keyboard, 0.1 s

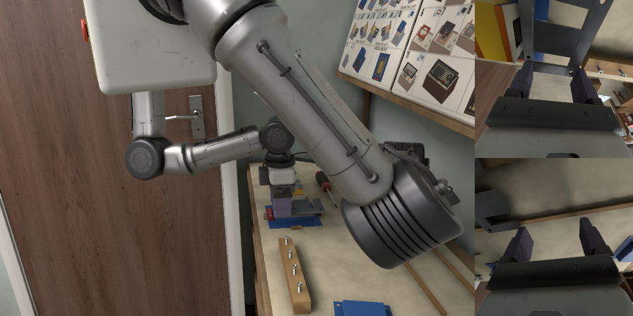R 307 439 663, 0 100 0, 2 0 -100, 77. L 80 401 763, 0 100 0, 2 0 -100, 63. Base. Camera 489, -2 34 94, 100 5 0

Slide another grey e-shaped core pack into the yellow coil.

L> a2 f7 w1 x10
